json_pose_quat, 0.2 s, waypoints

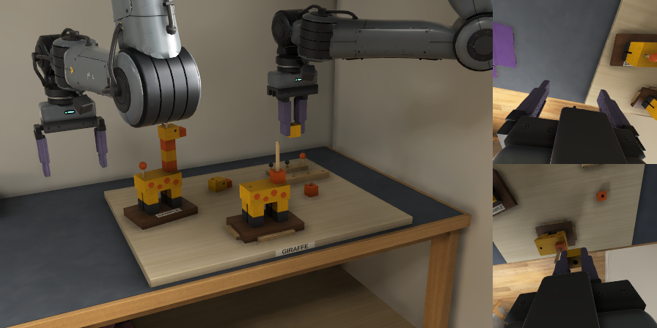R 248 -141 227, 0 -1 -100, -1 -100 1, 24. L 320 300 200, 0 0 -100, 0 -100 0, 94. Base. Camera -684 421 522, 85 -41 -33, -44 -90 -2
{"right": {"position": [0.248, -0.141, 0.227], "rotation": [0.003, 1.000, -0.007, 0.002], "gripper": 0.024}, "left": {"position": [0.320, 0.300, 0.200], "rotation": [0.000, 1.000, 0.000, 0.000], "gripper": 0.094}, "base": [0.000, 0.000, 0.000]}

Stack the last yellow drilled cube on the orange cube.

{"right": {"position": [0.245, -0.107, 0.243], "rotation": [0.001, 1.000, -0.003, 0.000], "gripper": 0.015}, "left": {"position": [0.321, 0.300, 0.201]}, "base": [0.000, 0.000, 0.001]}
